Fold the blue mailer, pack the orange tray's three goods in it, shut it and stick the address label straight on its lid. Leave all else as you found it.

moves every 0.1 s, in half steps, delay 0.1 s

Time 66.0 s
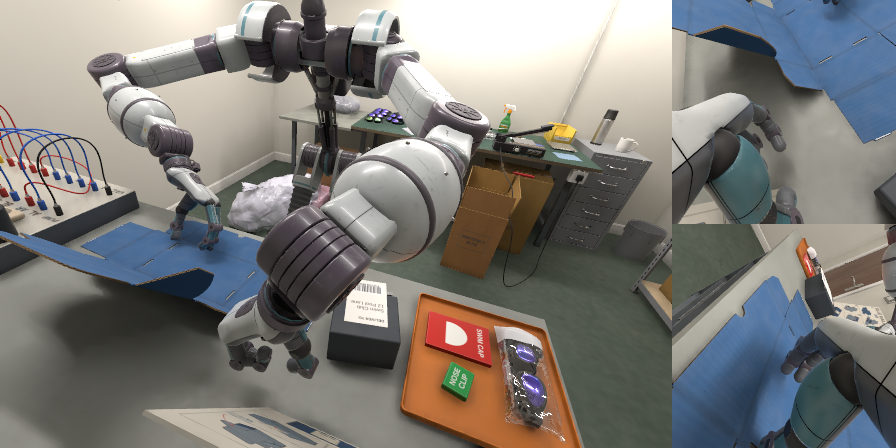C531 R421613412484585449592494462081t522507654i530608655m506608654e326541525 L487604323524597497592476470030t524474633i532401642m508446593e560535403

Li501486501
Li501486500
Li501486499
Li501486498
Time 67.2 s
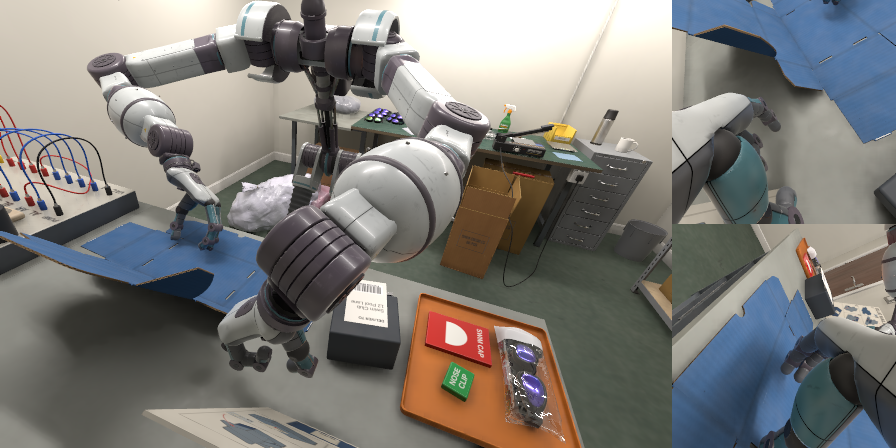C531 R421613412484585449592494462081t522507654i530608655m506608654e326541525 L487604323524597497592476470050t524474633i534361642m508446593e560535403

Li501486493
Li501486492
Li501487492
Li501491494
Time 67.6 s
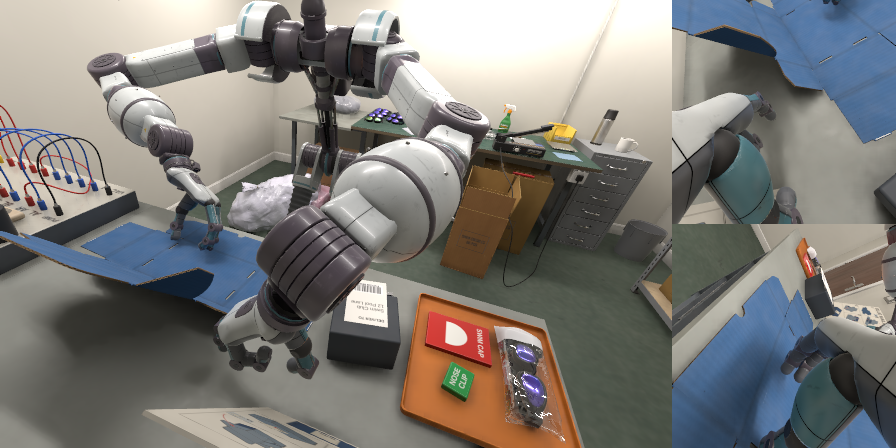C531 R421613412484585449592494462081t522507654i530608655m506608654e326541525 L487604323524597497592476470059t524474633i536343633m508446593e560535403

Li501494496
R500502500 L496502501i500495498
R498512498 L480510506503502505500i500496498
R498524498 L461518510504502511500i500496498
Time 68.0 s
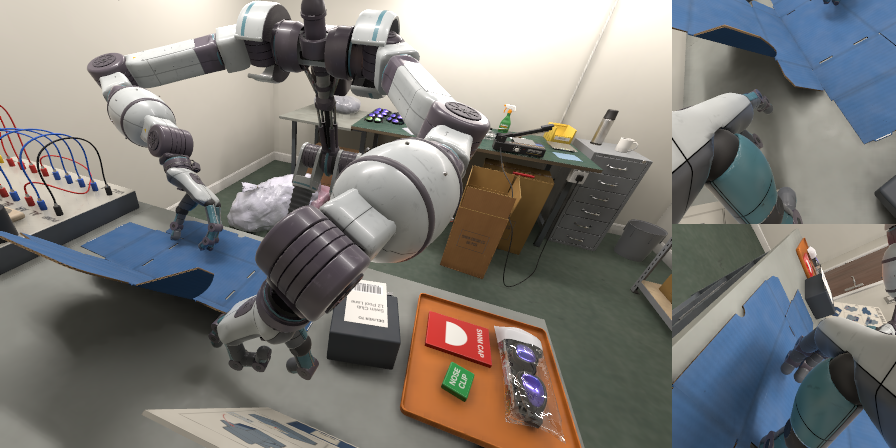C531 R421614412484585449592494462081t522507654i530608655m506608654e326542525 L485605324523597498593478469065t524474633i536333628m508446593e559536403

R498528498 L451522512505502515500i501495497e482518500
R498522498498500500500t500501500 L450520514505502515500i501496497e480516500
R498520500 L452518517507502516500i501496496e477520501
L451516519509504518500i500495496e477524503
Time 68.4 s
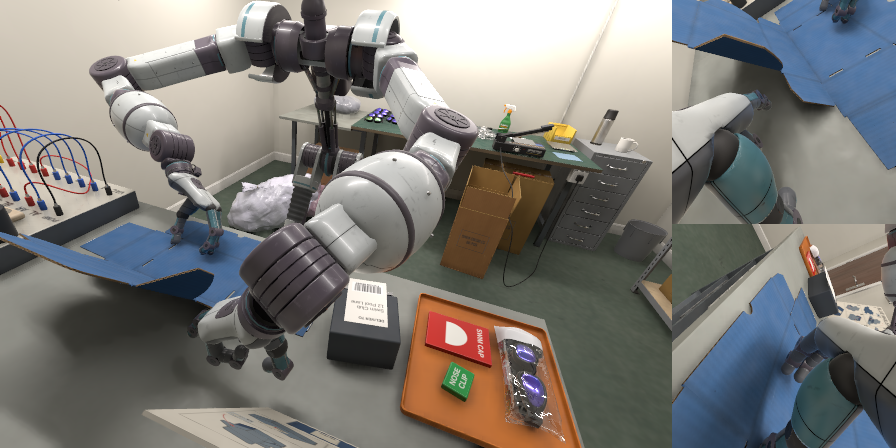C531 R421617412484584449592494462081t519506653i529608655m506608654e327543525 L476608327513599501594488467067t524474633i537328624m508446593e555538404

Rt504502500 L457508520512506521500i500497497e481522502
Ri502500499 L464500525512510521500i500497498
Rt506503500 L483490535511512517500
Ri503500500 L499484545508510512500i500499499
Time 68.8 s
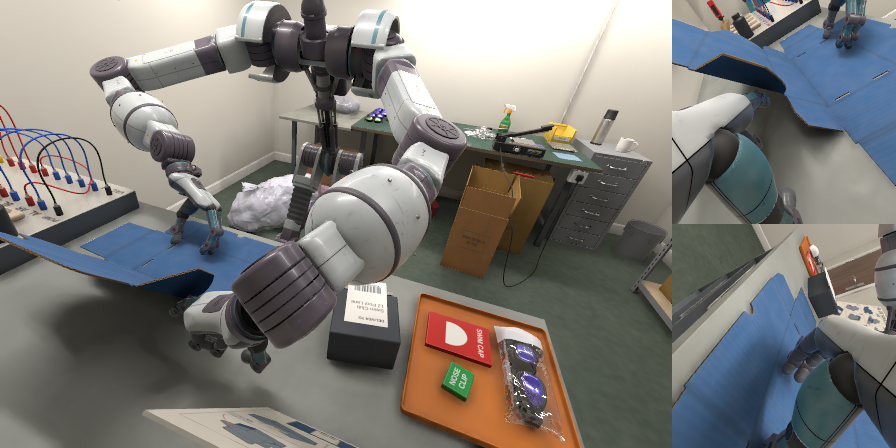C531 R421617412484584449592494462081t518507653i528609654m506608654e327544526 L467609333500600509592504462069t524474633i537323620m508445593e552543404

Rt507503501 L508488551504510509500i500500499
Ri503499501 L510500553502508509500i501497496
Rt507504501 L508512553502508511500i502497496
Rt507504501 L508522551502506513500i502498497e555524521
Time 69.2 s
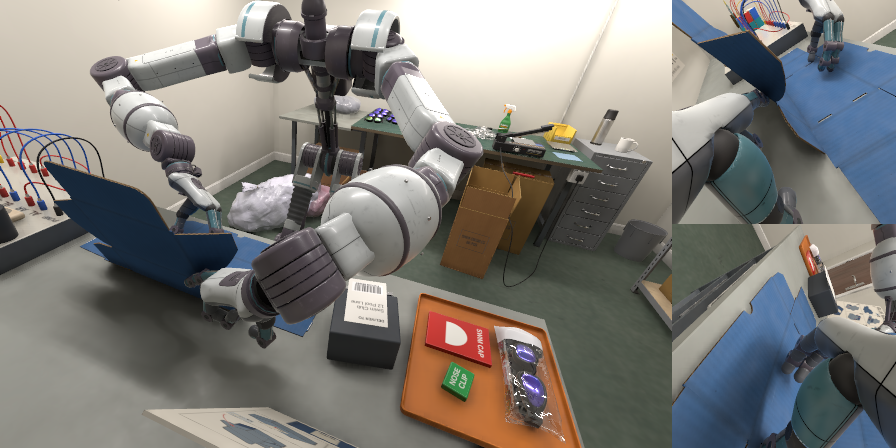C531 R421617412484584448592494462081t519507653i529609654m506608654e327544526 L469608346493599511589512455070t524474633i537321617m508445593e565548409

Rt508504501i503499501 L508522549496500511500i502501500
L515514546492494509500i502503503
Ri503498500 L519506547493492503500i501504506
Rt508505501 L521502545495494497500i501504506
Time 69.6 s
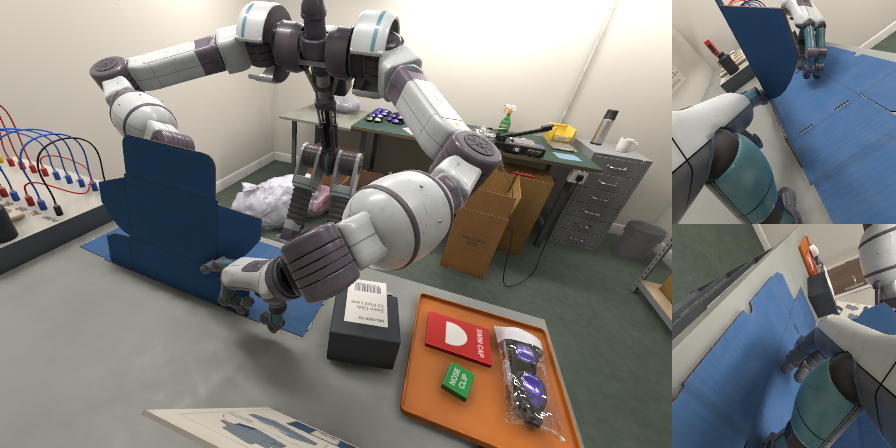C531 R421616412484584448592494462081t520507653i530609655m506608654e327544526 L471611355487599507589515457070t524474633i538322617m508445593e576551413

Ri502498500 L520504543495496493500i501504506
Rt509505500 L518512540496496491500i500504505e543488517
L518518540498496491500i501503503e538488514
Rt509505500 L519520537498496491500i501496494
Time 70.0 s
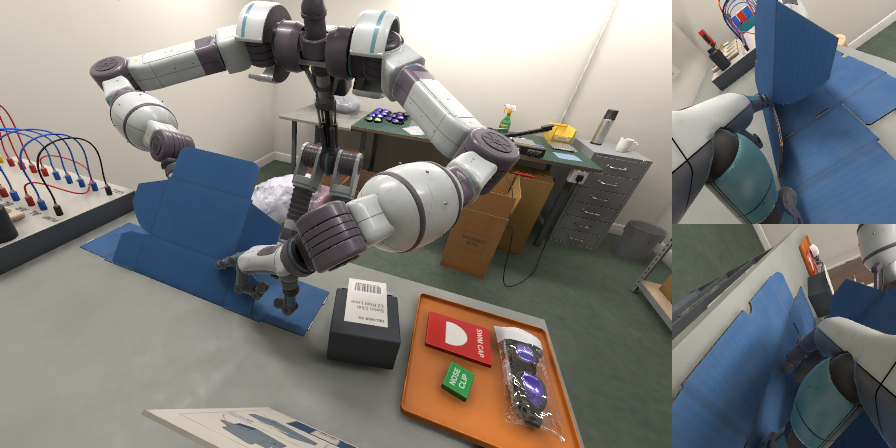C531 R421616412484584448592494462081t520507653i530609654m506608654e327544526 L476612366493600503592508461068t524474633i537325623m508445593e589549418

L512516523497498493500i502496494
Rt510506501 Li504496494
L498504500500502498500i508498497
Li511500500
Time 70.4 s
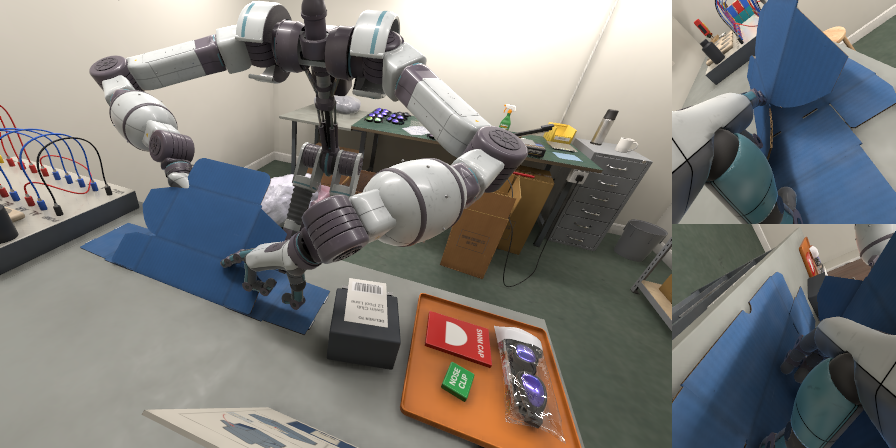C531 R421616412484584448592494462081t520506653i531609655m506608654e327543526 L478614368495600502593505463071t524474633i535320615m508445593e592549420

Ri501497500 L498502500i511504504
Rt510507500 L497500495i511507508
Ri500497500 L488494477501508504500i508509510
Rt511508501i500497501 L479486455502512509500i504508509
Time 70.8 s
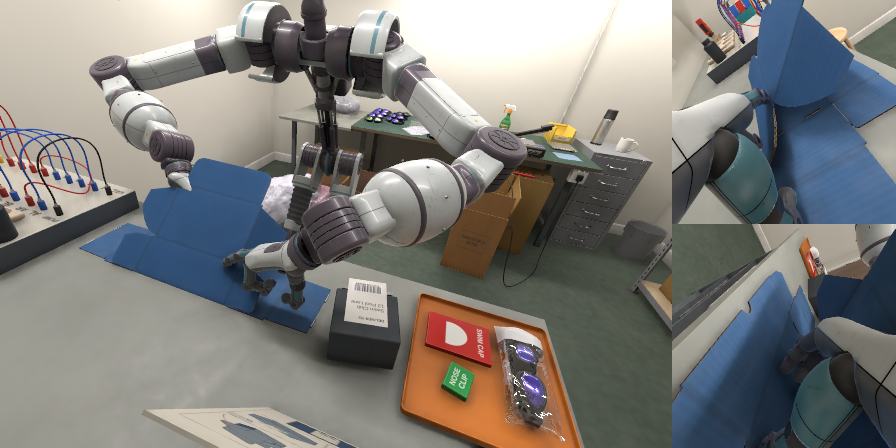C531 R421616412485584448593494463081t520507653i531609654m506608654e327543526 L477613367494600503593507463069t524474633i544323620m508445593e591550419

Rt511508501 L471488441504512511500i497507508
Ri500496501 L470494437504510511500i488501502
Rt511508500 L472506439504508509500i489496495e434506474
Rt512508500i500496500 L474510438503504507500i489495494e431502476
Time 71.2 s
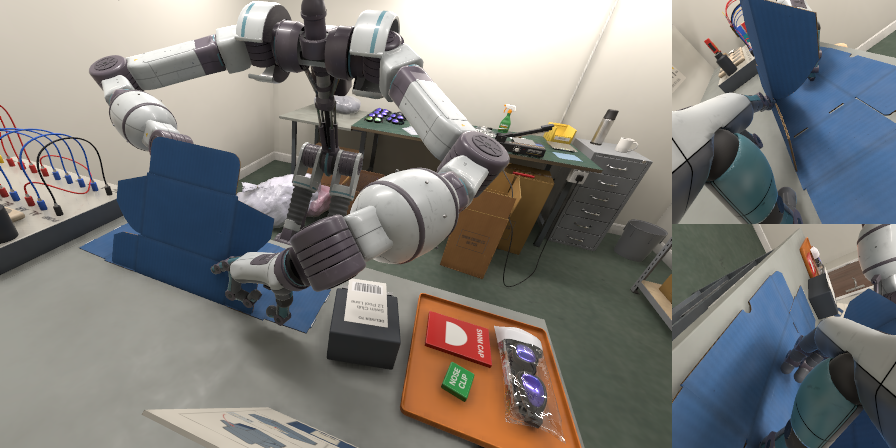C531 R421616412484584448593494463081t520507653i530609655m506608654e327543526 L471611355485599508589517457067t524474633i535328625m508445593e578552414

L480510439500502502500i495496494e437498479
L489508443497500495500i502495493e447490479
L504504450495496487500i506498497e465480481
R498514498 L519494457492494478500i506499500
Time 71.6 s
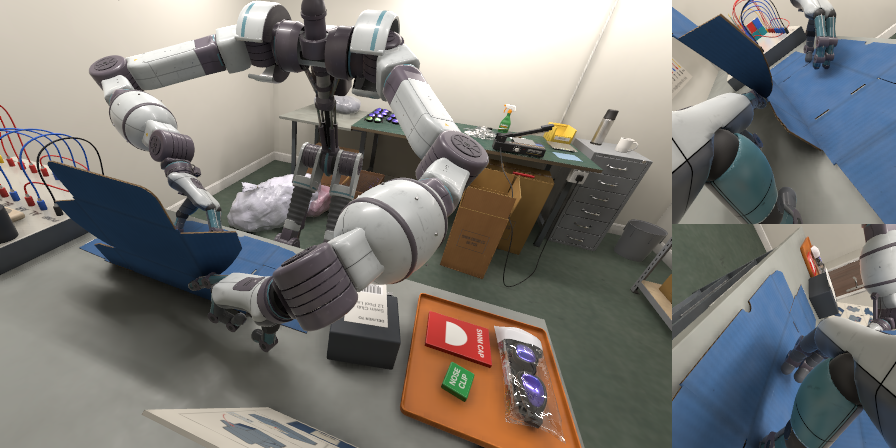C531 R421616412484584448593495463080t521507653i530608655m506608654e327543525 L468613345486599508588516456070t524474633i532322618m508445593e568552411

R498494498 L533484466490490467500i504501502
R499474496503500496500 L542480474492488462500
R494468478514500493500i500501500 L547476481492488460500
R488474459526500491500t497499500i500503499 L545476489492488460500
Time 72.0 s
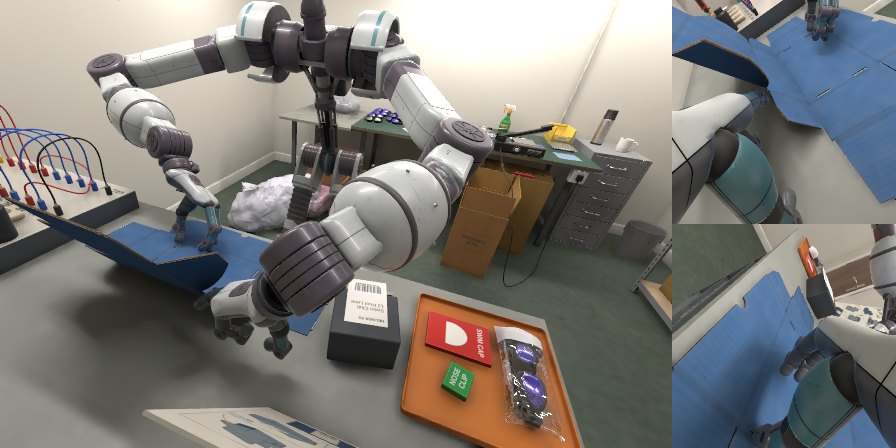C531 R421613411485585450593495463072t531514653i530605655m506608654e326541525 L477609338510600502592492463070t524474633i537323619m508445593e566544407

R483486443535500489500t491494500i500503500 L538484495495488462500
R482494437541500488500t491494500e522478423 L530490504499490465500e492464488
R479498432543500488500t494495500e533502419 L525492507499492467500e490466490
R480498430546498487500t497498500 L527490510499492465500
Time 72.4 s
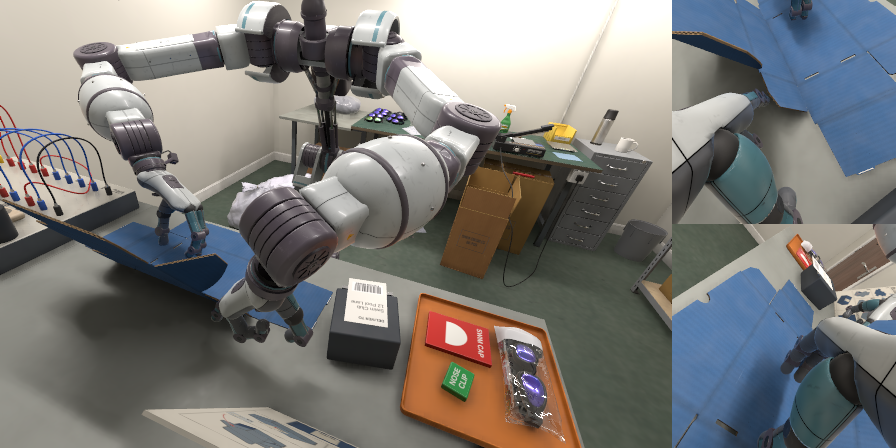C531 R417611401492596474592498462078t523509653i530608655m506608654e329533511 L486606337536593500589466471070t524474633i538323619m508445593e566535405

R483506441539500490500 L520490510499494475500
R490520459528500491500 L509496504500496490500
R496522479515500497500
R500510492
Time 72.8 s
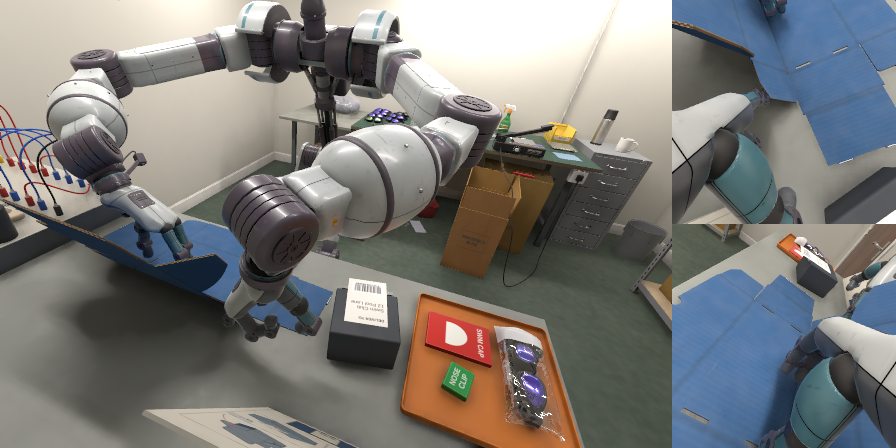C531 R414613391500600499593500463080t522508653i530608655m506608654e337536496 L490604338549587501585453475070t524474633i538323619m508445593e565531404

hold
hold
R498502500500500500500
hold
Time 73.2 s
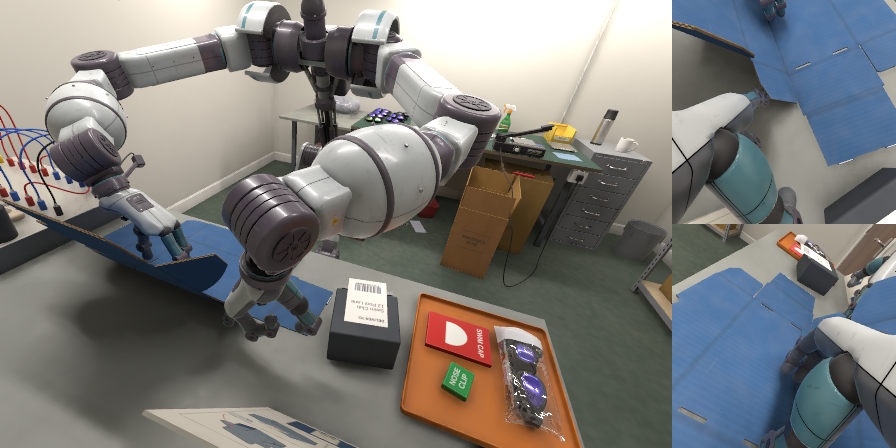C531 R414614391499600500593501463080t522508653i530608655m506608654e338536494 L490604339549587501585453475070t524474633i538323619m508445593e564531404

R500502500
L500504500
hold
hold
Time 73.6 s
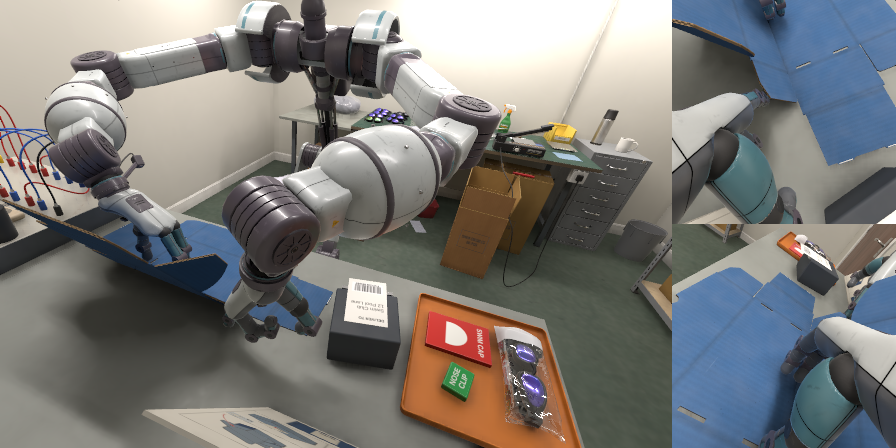C531 R414614390499600500593501463080t522508653i530608655m506608654e338536494 L490604338549587501585453475070t524474633i538323619m508445593e564532404

hold
R509512504
R515522507 L500504502500500498500
R513526507 L499514516501502496500
R505522503 L500524529501502494500
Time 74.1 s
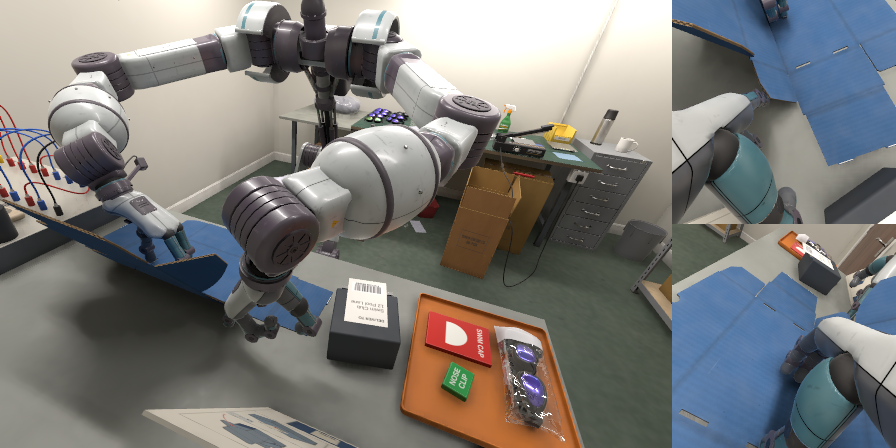C531 R416617391499600500593500462079t522508653i530608655m506608654e339538494 L490605339549587501584453474070t524474633i538323619m508446593e564532404

R502522502 L508524532501502494500
Ri500502500 L514516529
L519502528498502502500i501500501
R500520502502500502500 L518492530495504505500
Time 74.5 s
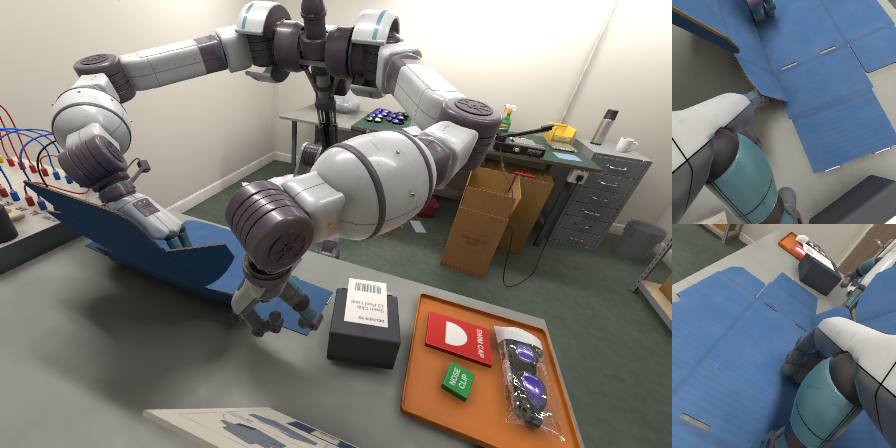C531 R416617391500600499593499462079t521508653i530607655m506608654e339539494 L492608346552586501583450473070t524474633i537323619m508445593e570534406

Ri500503500 L516488534493506507500e562488519
Rt501500500 L510488539490508508500i501500500
L502488541490506510500i502496494
Ri501504500 L496492542491504513500
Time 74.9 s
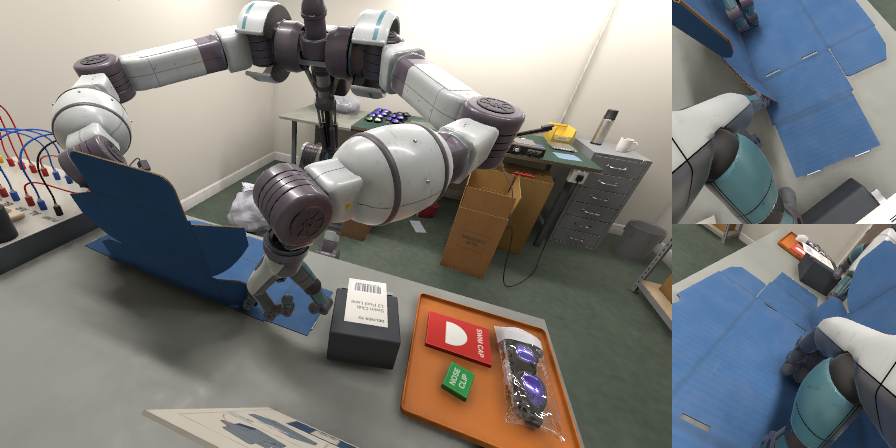C531 R417617391500600499593500462079t521508653i529607654m506608654e339539494 L495606353547588492584452473070t524474633i537323620m508445593e583532410

R500520500m500501501 L487496542491502516500
L479498545490498520500i502498496
L467500542490496520500i502501500
Rt501500500 L458504536490494520500i501503503
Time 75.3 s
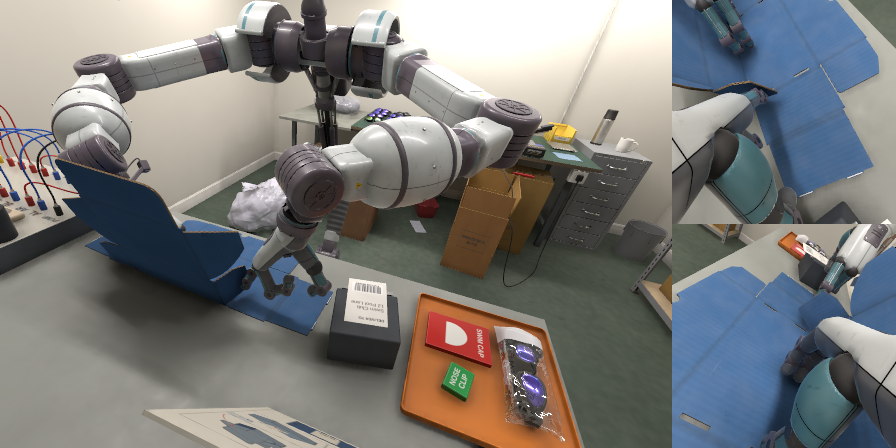C531 R416617391500600499593499462079t521508653i530607654m506608654e339539494 L492605362538591485588459477071t524474633i538320616m508445593e590533414

Ri501505500 L450510524491494516500i500505507e507508506
Rt502500500e503498495 L448516514493494513500i499504506
L453516503494496509500i497504506
Ri501505500 L471514494i497501502
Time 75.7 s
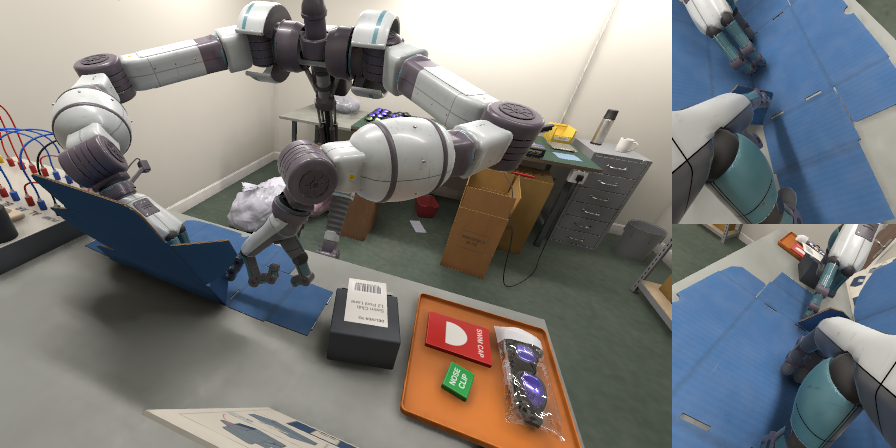C531 R416617391500600499593499462080t521508653i530607654m506608654e339538494 L482606368528594480594468484068t524474633i539325622m508445593e592535415

L509500494502502498500i497497498
Ri500505500m499502501 L546486493507504493500i498494493
L561484480511506488500i500496494
Ri500503500 L558490467514508482500i502496494
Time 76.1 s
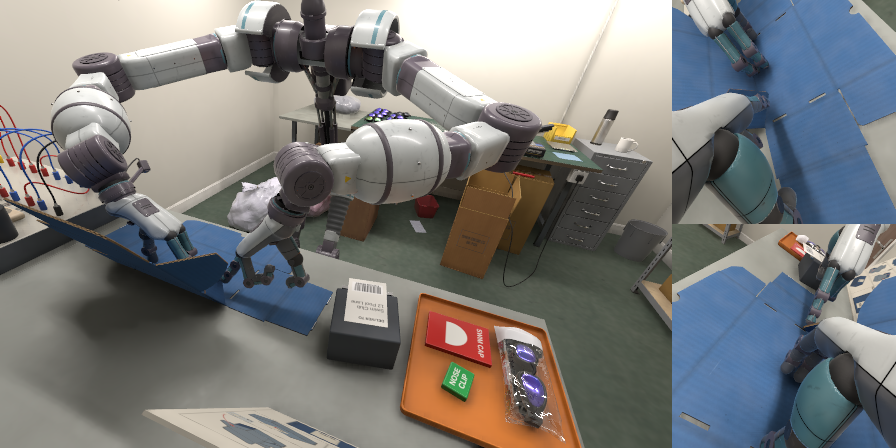C531 R416617391500600499593499462081t521508653i530609655m506608654e339538494 L483606367529594481593468483069t524474633i535324622m508445593e593535415

L544498472513500484500i504496494
Ri500501500 L532502492512488490500i503496494
Rt502501501 L523502529508472502500i501495494
Ri499500500 L516500560502458511500e566494536
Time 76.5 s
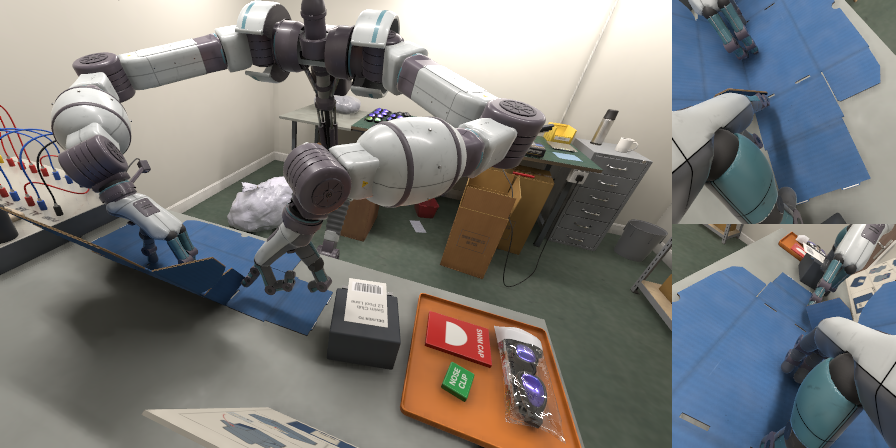C531 R417617391500600499593499463081t521507653i530611655m506607654e339538494 L493605364537592490590461480070t524474633i538322619m508445593e593533415

Rm499503501 L515500577501452516500e580492549
Ri499499500 L512500580500452520500i500499498e581494555
L507500577500452520500
Ri500498500m500504501 L500506580500452518500
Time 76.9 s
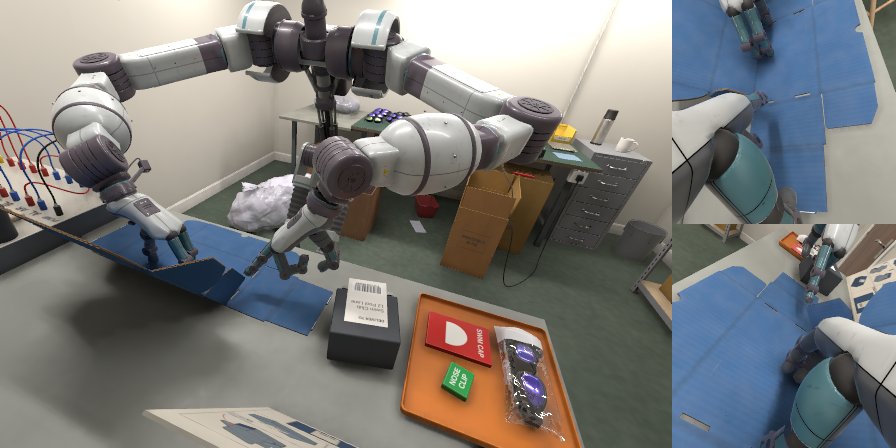C531 R417617391500600499593500463081t521507654i530610655m505607654e339538494 L496605379529596501595471511071t524474633i538320616m508445593e608532424

L480506578496450518500i501497496
L459512579495448515500
Ri500497501 L447516581493448513500
Rm500505501 L443516580492448511500i500499498
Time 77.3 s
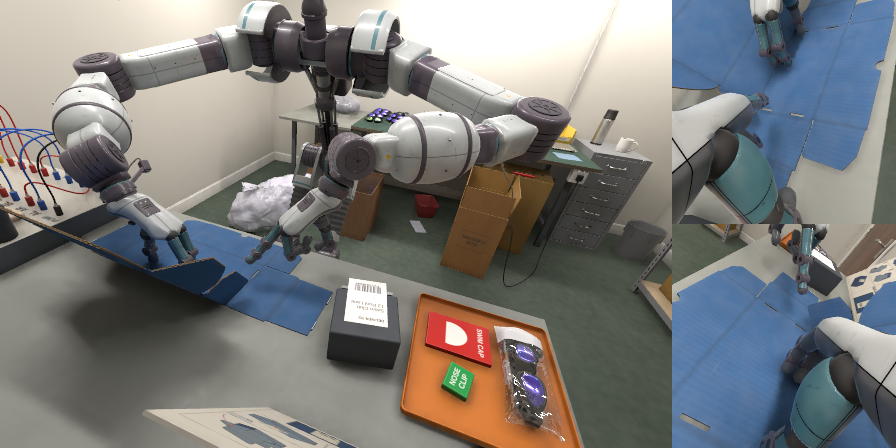C531 R417617391500600499593500462081t521507654i530610654m506607654e339538494 L492606396515599506587484547071t524474633i538321617m508445593e617534432

Rt502502499 L441516578492448511500
Ri499496500m500505501 L437514577492448511500i500499498e445570481
L426514573490452510500i500497496e416582471
Rt502502500 L413510568488456508500e385596464
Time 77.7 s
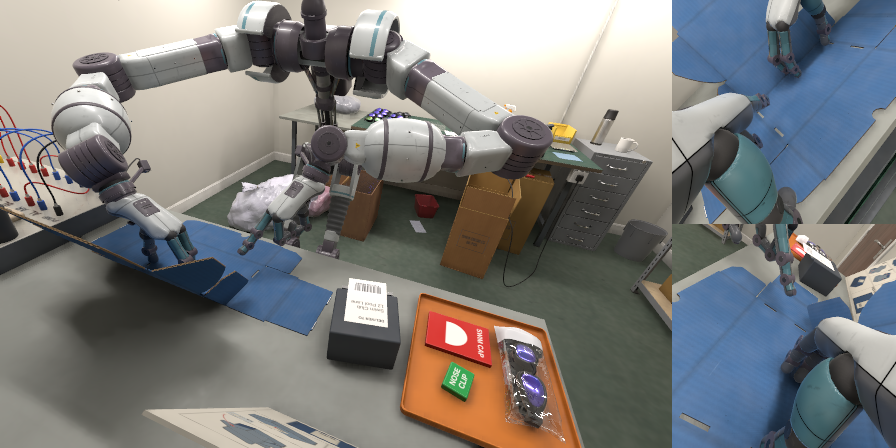C531 R417617391500600499593499462081t521507653i530610655m506608654e338538494 L479609414504600504563494578070t524474633i538322620m508445593e610546431

Ri499495499 L401510564489460504500e356606464
L398510559487464503500e340604471
Rm500505501 L400512549489478502500e349584479
Rt502502501i500498500 L403516537492492500500e370560488
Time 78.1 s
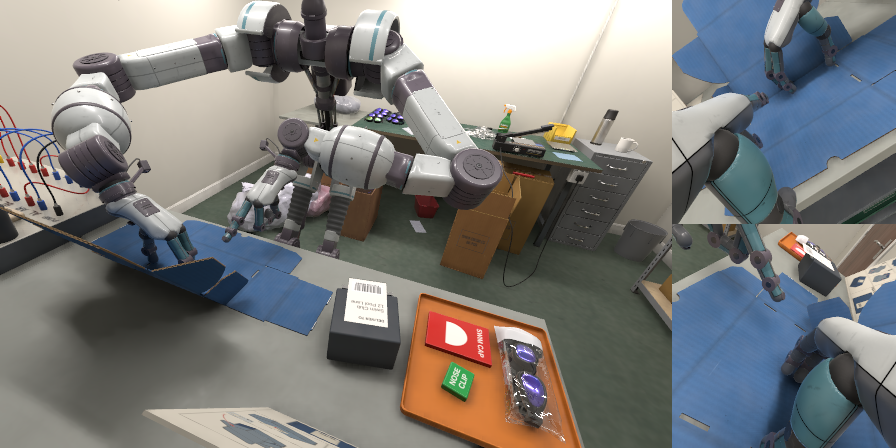C531 R417617391500600499593499462080t522507653i529606654m506608654e338538494 L460610427497600496536505593071t524474633i538320617m508445593e584567425

Rt502502501i501499501 L405520525492504500500e390538490
Ri501500501 L415518517494510501500e414524493
L447514510496508499500e450512496
Ri501501500 L482506500498504500500
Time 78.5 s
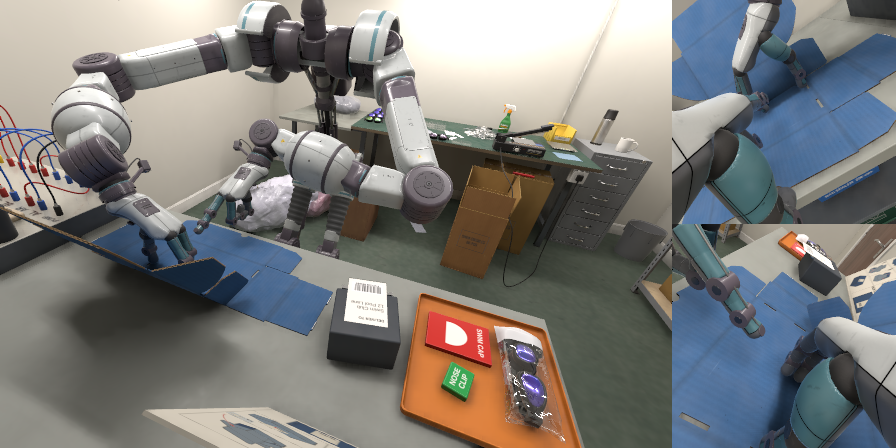C531 R416617391500600499593500462079t522508653i529606654m506609654e338538494 L440613434496599491536510593071t524474633i538320617m508445593e560576422

Ri501501500m499504501
L502502498
Rt501501500i501502500 L498504498
R500524502 L495516493
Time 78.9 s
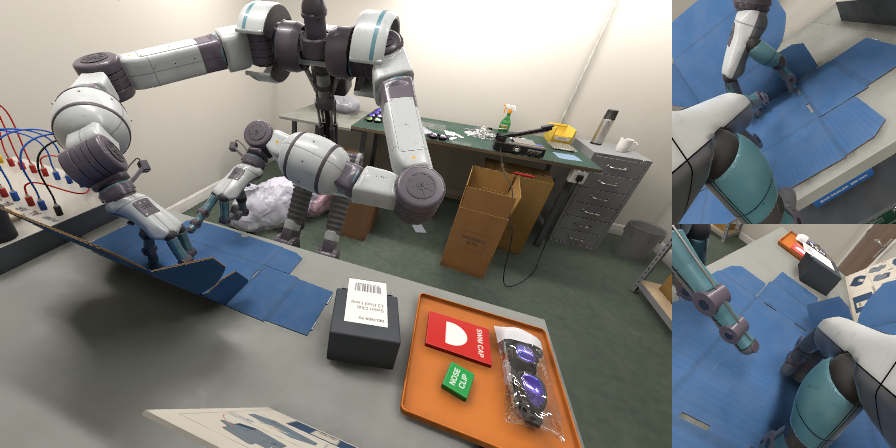C531 R416617391500600499593500462079t522508653i529606654m506609654e339538494 L438613434496599490537511592071t524474633i538320617m508445593e558577422

R500528502i501503500 L494528489
Rm498503501 L496528489
L498522491
Rt501500501 L497518493
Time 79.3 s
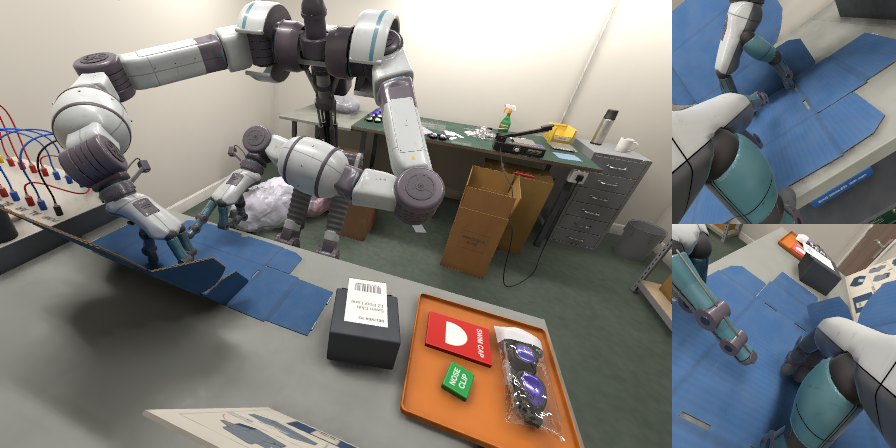C531 R416617391500600499593500462079t522508653i530607654m506609654e339538494 L437618433496599490537511592071t524474633i538320617m508445593e558578423

Ri501503501 L497514495
R498528500t501500501 L498508498
Rt501500500i501503500m499503501
hold
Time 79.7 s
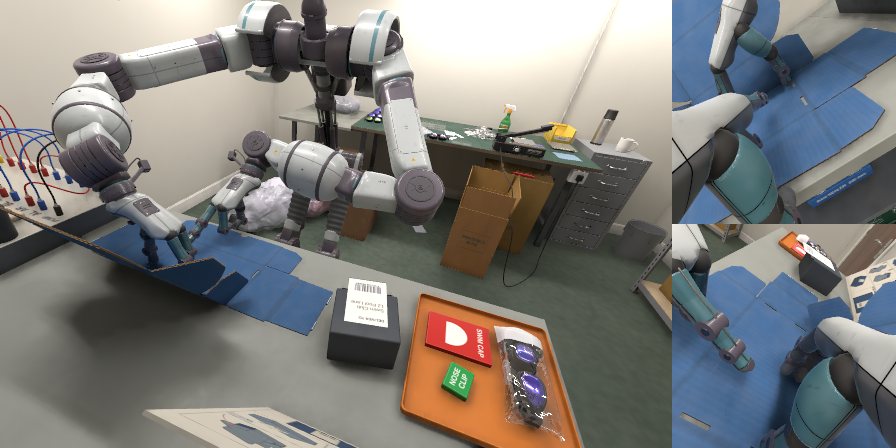C531 R416617391500600499593500462079t522509654i530607655m505609655e339538494 L437620433496599490537511592071t524474633i538320617m508445593e559579424

Ri500504500
Rm500502501
Rm500501501
Rt500499500
hold
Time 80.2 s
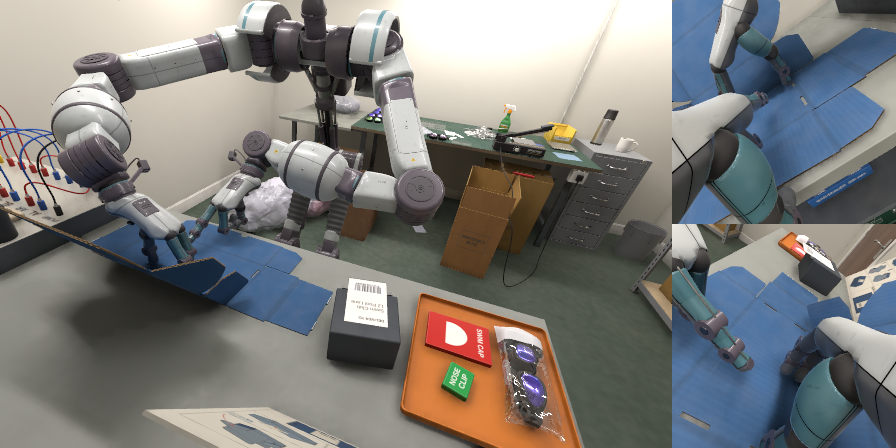C531 R416617391500600499593499462080t522508653i530607655m505609655e339538494 L437620433496599490537511592071t524474633i538320617m508445593e559579424

L499502494
Ri499505499 L497502493
Rm500500501
hold
Ri500499500
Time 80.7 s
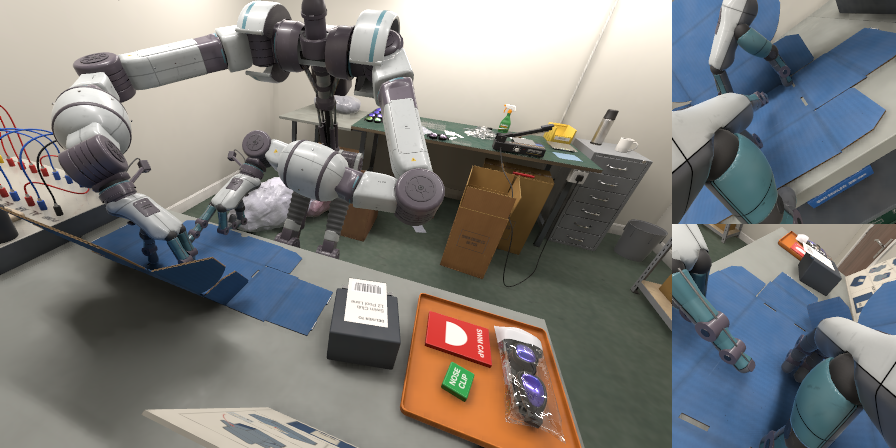C531 R417617391500600499593500462082t522507653i530611654m506609654e339538494 L437620432496599490537511592071t524474633i538320617m508445593e559579424

Rt499500500i500497500m500501501
L499504496
Ri500498500 L499506496
Rt499501500i500498501
L498506498
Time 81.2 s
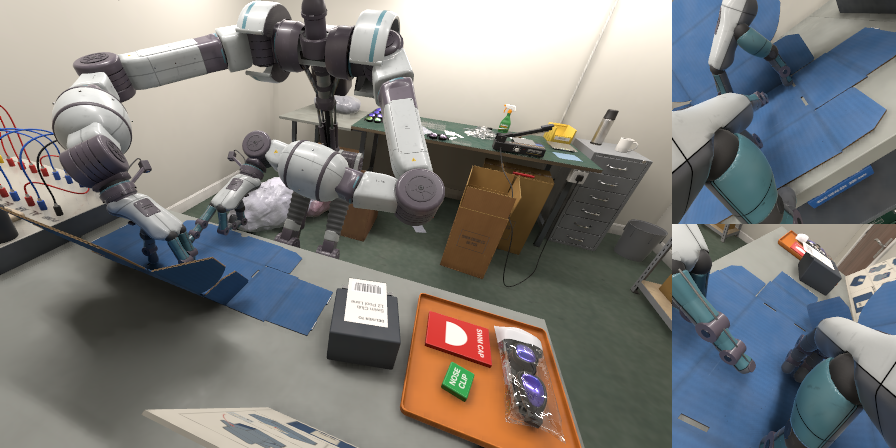C531 R417617391500600499593500462082t522507653i529610654m506608654e339538494 L437620432496599490537511592071t524474633i538320617m508445593e559579424

Ri501497501
Ri501497500
hold
Ri501496500 L498504491
Rt499502500 L495504485e497492493
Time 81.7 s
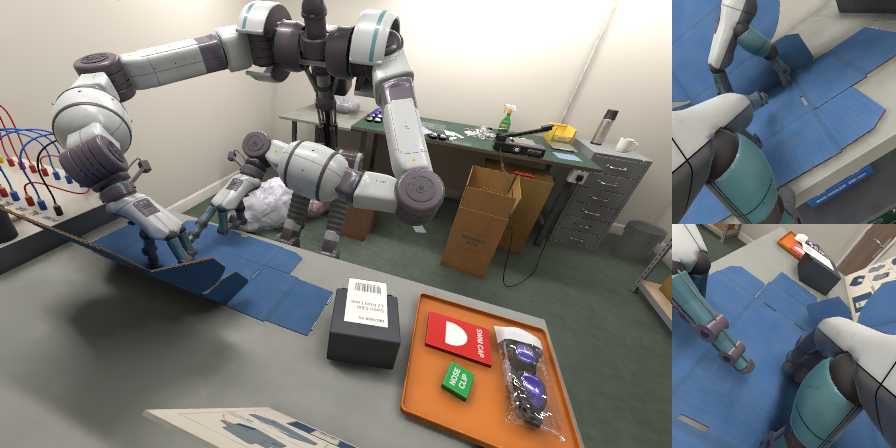C531 R417617391500600499592500462082t522507653i530610655m506608654e339538494 L437620432496599490537511592071t524474633i538320617m508445593e559579424

L492504478
L491504476
Ri500495500 L492504480
L493504484
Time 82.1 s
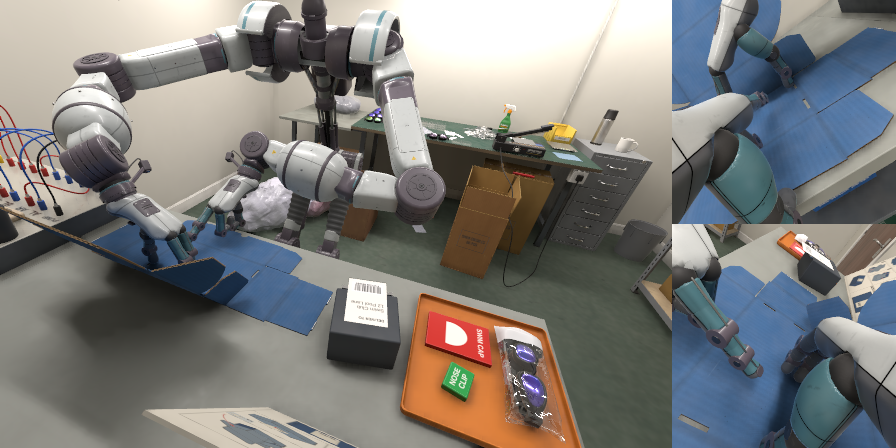C531 R417617391500600499592499462082t521507653i530609655m506608654e339538494 L436620429496599490537510592073t524477633i538320617m508445593e558578423

L495500487502500498500
Rt499503500 L495488485509500496500
L492476480515498495500
L489470473520498494500
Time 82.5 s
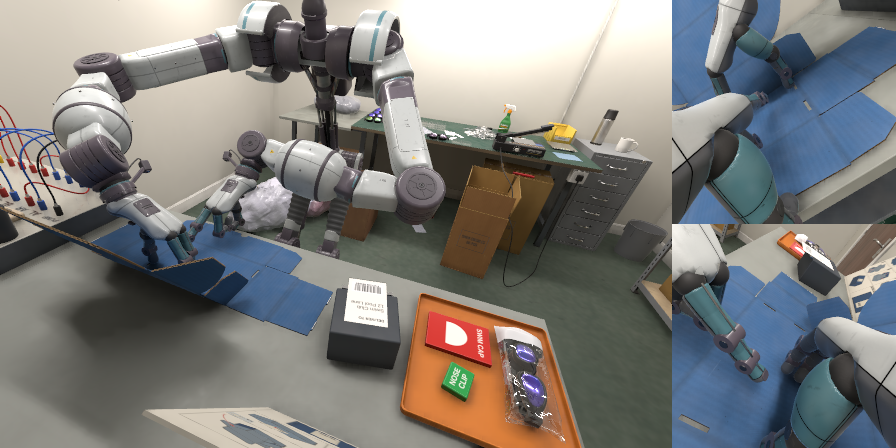C531 R417617391500600499592499462081t521507653i530609654m505608654e339538494 L435618428498600495538506592078t524481635i538320617m508445593e557576422

L488470469522500492500e482472478
Rt500503501m501501502 L486468467522500490500
L485468464522500490500
Rt502504501i501495501 L485472462522500492500
